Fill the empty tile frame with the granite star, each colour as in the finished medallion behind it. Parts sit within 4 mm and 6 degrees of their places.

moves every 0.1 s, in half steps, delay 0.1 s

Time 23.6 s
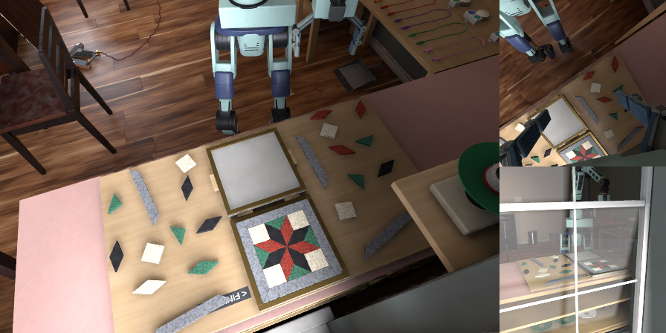C559 R542642424500600500600500500138e503532492

hold
B502498501
B506493504
B512487508
B519481512
B524476515
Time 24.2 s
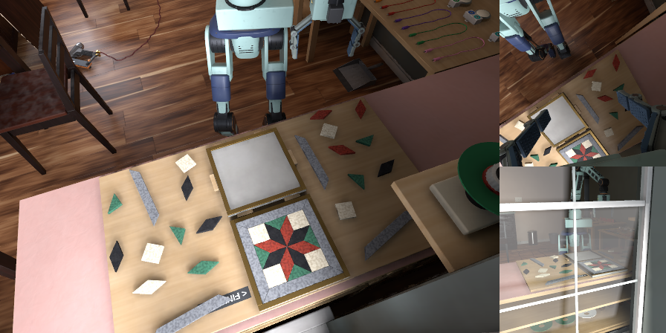C559 R540642421500600500600500502138e500532490

B528472517
B531469519
B533467520
B533467521
B532468520
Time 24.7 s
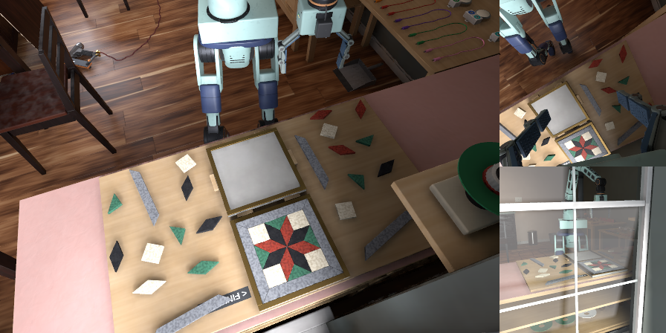C559 R531642408500600500600500509138e487532474

B530470519
B527473517
B522477514
B517482511
B511488507
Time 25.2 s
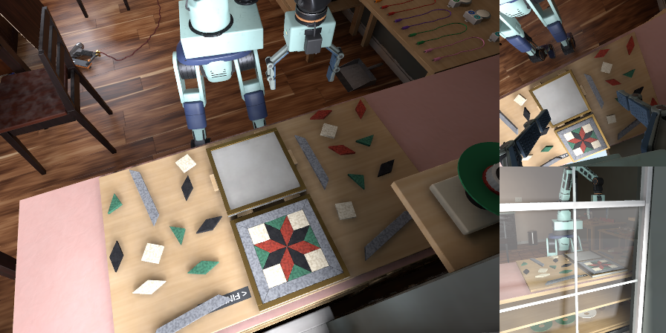C559 R524642396500600500599500515138e476532458

B505495503
hold
hold
hold
hold
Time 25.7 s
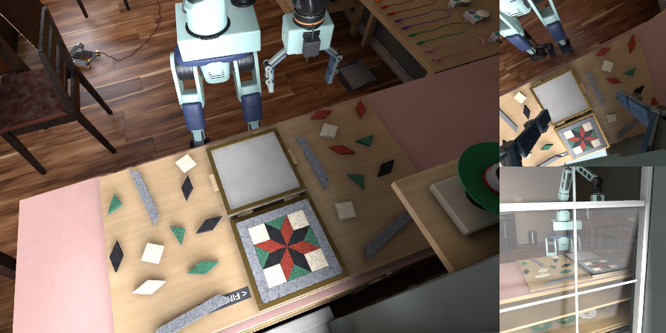C559 R523642394500600500599500516138e473532455

R486508495500498500460
R469516488500498500460
R451524481500496500460
R439528478500494500460
R423536473500494500460
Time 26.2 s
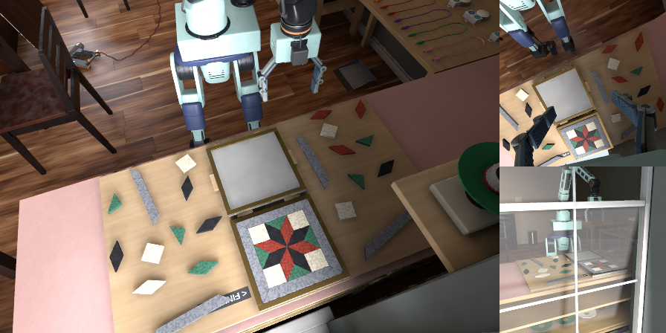C559 R515646391500600500598500519112e472532454

R414542469500494500460
R410544467500492500460
R412542469498492500461
R408544469498492502500
R410544469500492502500
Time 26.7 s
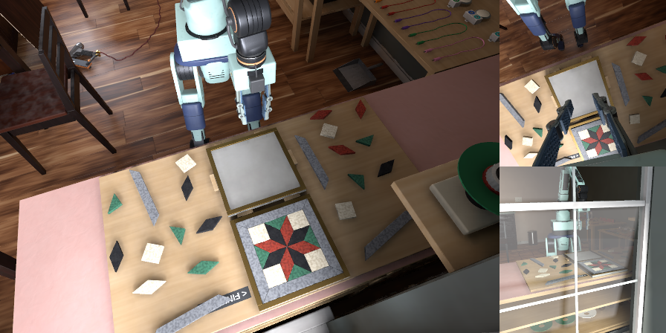C559 R491658383500600500597500526040e468533449

R410544467500492500500
R410544467500492500500
R410544467498492502500
R412544467498492502500
R410544469500492502500
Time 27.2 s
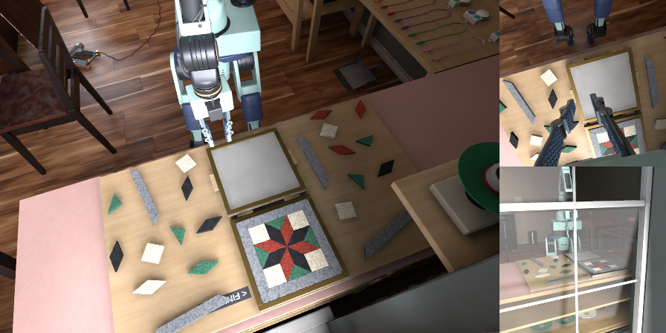C559 R466670374500600500594500534037e462538438

R410542469500492500500
R410542469498492500500
R410542467498492502500
R410544469500492502500
R412544469500492502500
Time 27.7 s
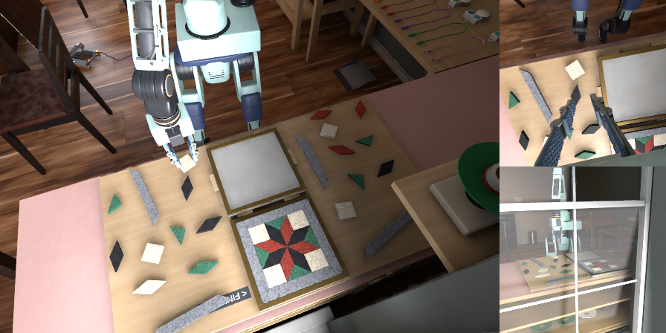C559 R441682365500600501591500541037e451546425

R408544469498492500500
R410542467498492500500
R410544467498492502500
R416544469498492502500
R427542474498494502500
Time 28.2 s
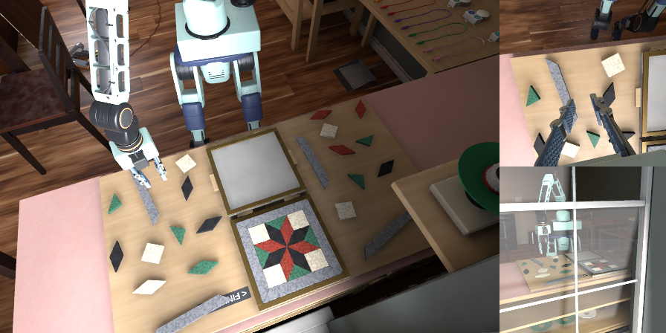C559 R416695357500600500588500548037e436558415

R447540481500496500500
R471532488
R488522495498498502500
R498510500
hold
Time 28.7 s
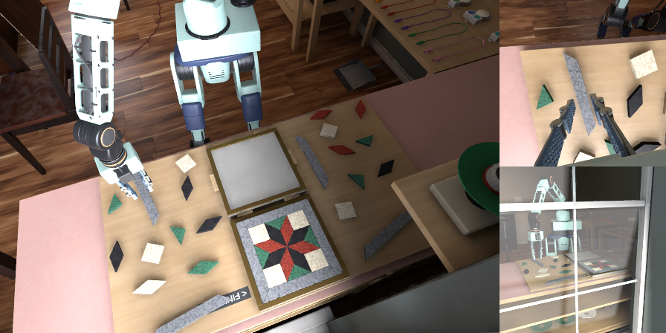C559 R406703353500600500586500551037e428568409

hold
hold
hold
R498506502
R496512504
R496520504
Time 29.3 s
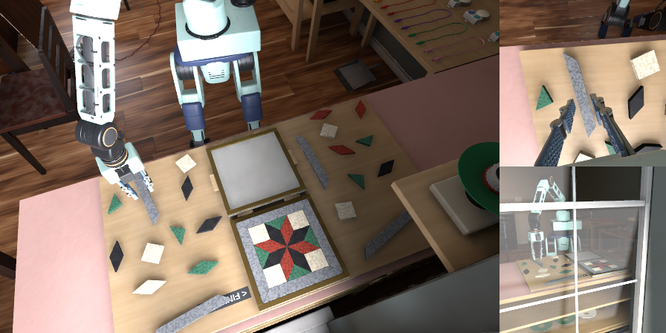C559 R406704354500600500586500551037e428569409

R498524502
R500520500
R500512500
hold
hold
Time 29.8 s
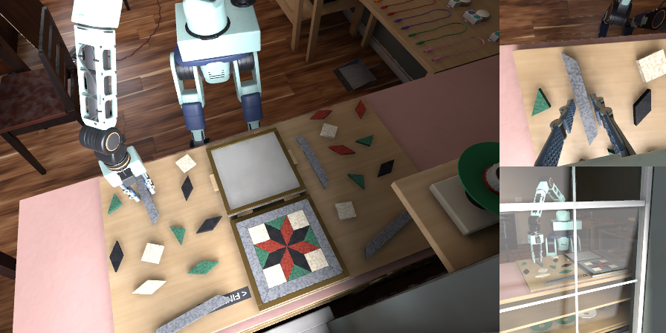C559 R406709354500600500586500551037e427572408

R500500500
hold
R500500500500500500481
hold
hold
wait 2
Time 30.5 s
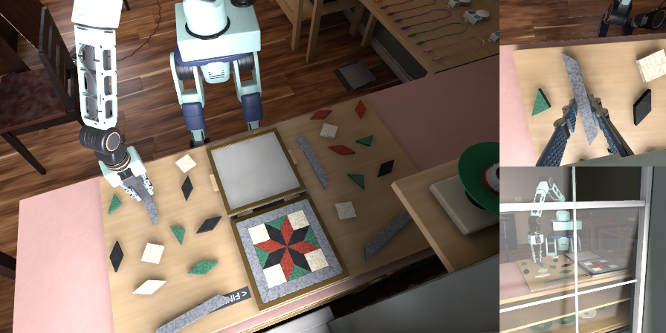C559 R406709354500600500586500551027e427572408

hold
R500498500
R500482500
R504464500500502500500
R524452505500504500500
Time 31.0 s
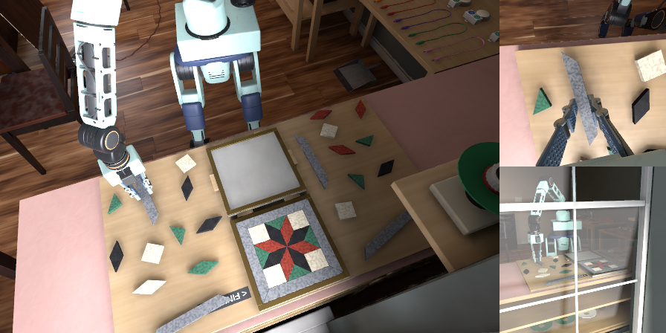C559 R405707354500600500586500551026e427571408

R549450511500506500500
R577464517500508500500
R599482520502508500500
R609496520502508498500
R611498523502508498500
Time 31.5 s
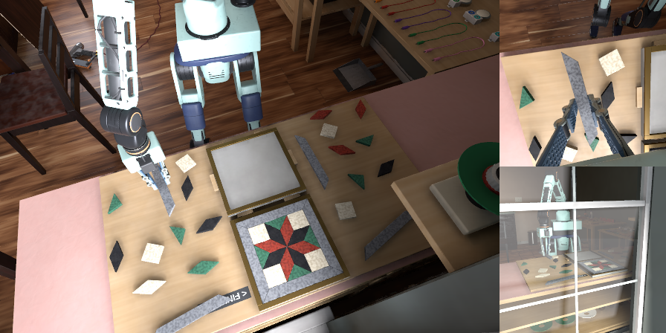C559 R425698358500600500589501545026e438560412

R609500522500510500500
R609500520500510500500
R609500522500508498500
R605500522500508498500
R591504519500508498500
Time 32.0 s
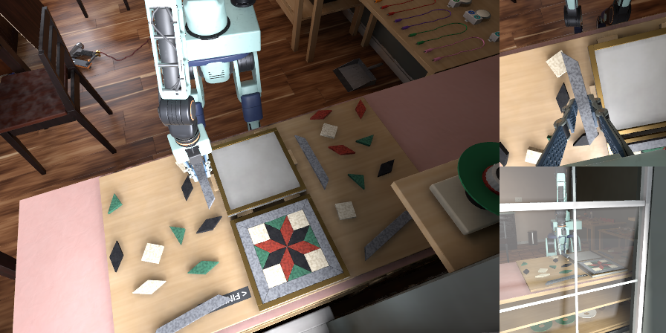C559 R455698364500600500593500537026e455555414

R573510514502506498500
R544514509
R516516503500502500500
R502510500
R500502500
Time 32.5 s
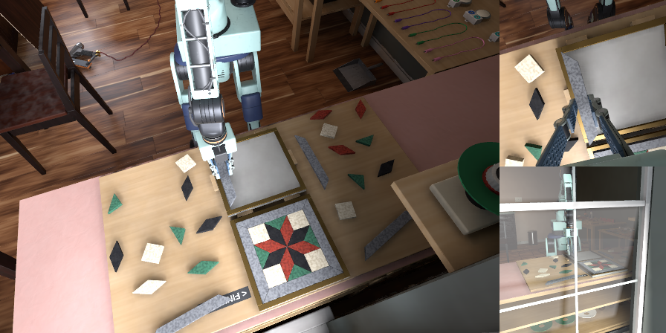C559 R469701366500600500594500533026e466556414

hold
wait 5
R500502500
R500506500500498500500
R500508500
R500510500
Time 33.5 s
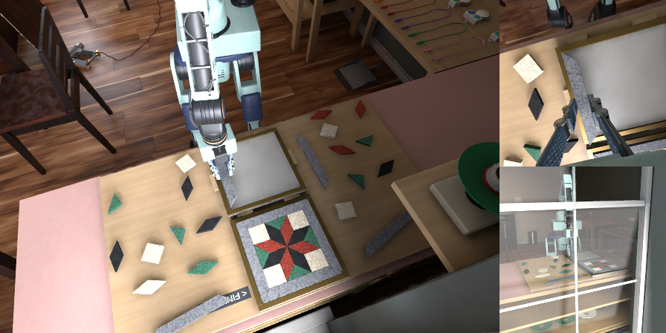C559 R469702366500600500594500534026e466557413

R500510500
R500510500
R500510500
R500508500
R498504500
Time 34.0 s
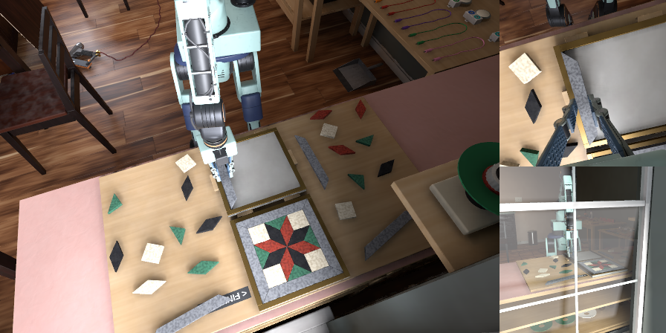C559 R468705366500600500594500534026e466559412

R498502500
R498500500
R498500500
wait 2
R500500500500500500510
R500500500500500500508
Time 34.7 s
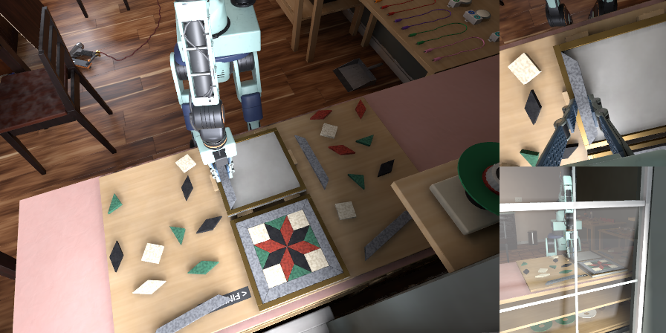C559 R468706366500600500594500533026e465559411

hold
hold
R500492498
R500476492498502500500
R500468472494504498500
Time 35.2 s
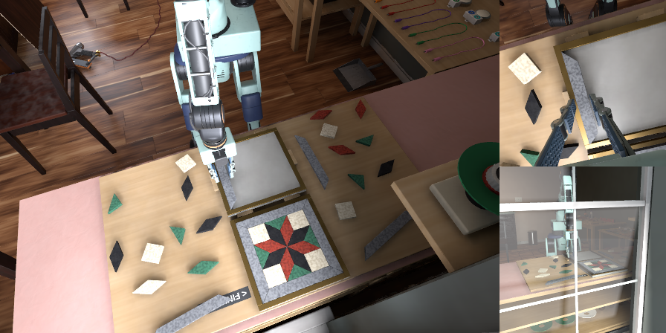C559 R468705366500600500594500533034e465559411

R499472446490508497500
R499484420488512495500
R500494402486514495500
R498496390482514497500
R498498390482514497500
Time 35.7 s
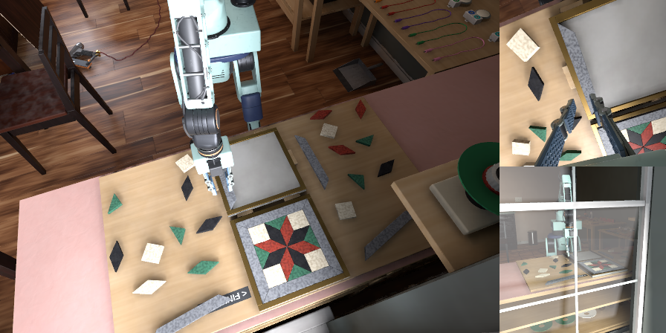C559 R468699349503600491597500525034e464560410

R499500388482516497500
R496500390482516497500
R501500388480516497500
R500500390480514497500
R499498386480514499500
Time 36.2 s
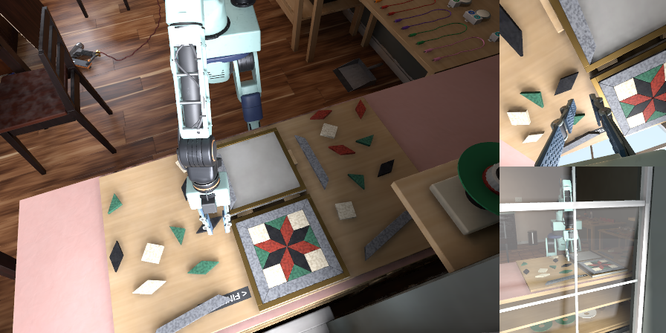C559 R467699319503597475599500510034e465572402

R497498388480516501500
R501500388480516501500
R499502386480516501500
R498506396482514501500
R499514416484510499500
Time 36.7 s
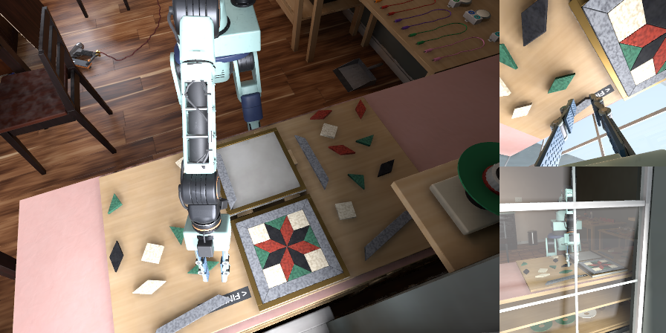C559 R466699288498591459600500496034e468592394

R502520440488508499500
R500522470492504502500
R502516492
R500506498496500500500
hold
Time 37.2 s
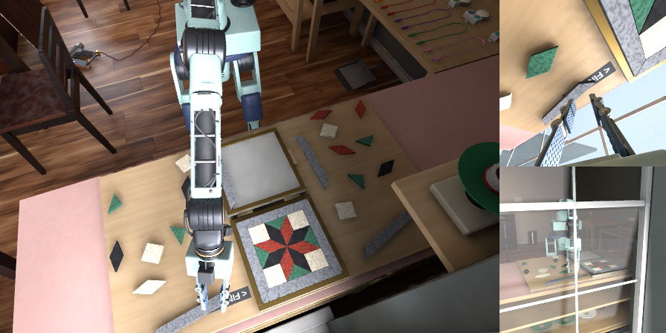C559 R466703275495588452599500490034e469610390

hold
hold
hold
R500500500500500500475
hold
hold
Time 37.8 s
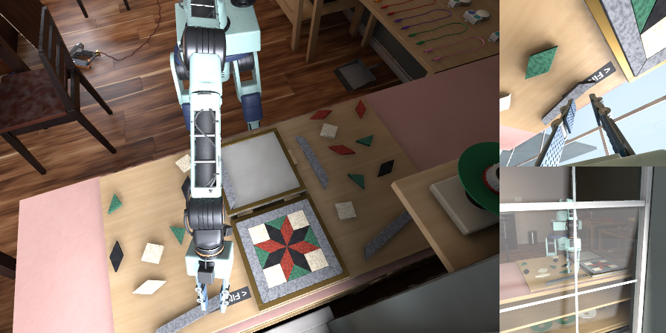C559 R466704275495587452599500490031e469609390

hold
hold
hold
R500502500
R498506500
R498512502
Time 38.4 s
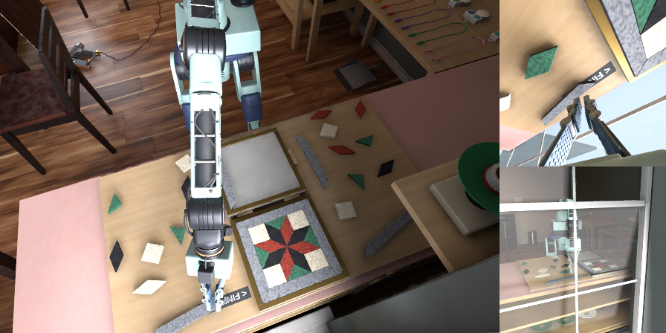C559 R466704275495587452599500490009e469609390

R498516502
R500516500
R500512498
R500510500
R500510500
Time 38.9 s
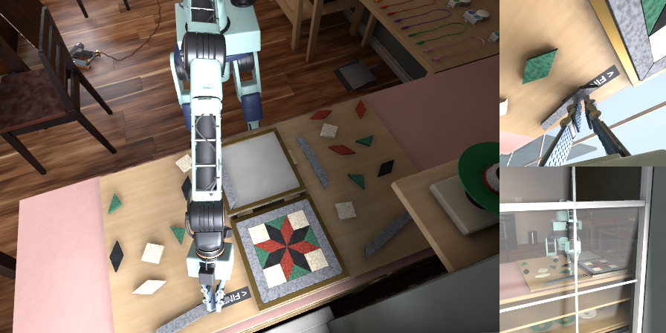C559 R466708275495587452599500490009e468612390

R496512504500498500500
R491512512502492500500
R485512521502484500500
R476512531502478500500
R478512531502478500500
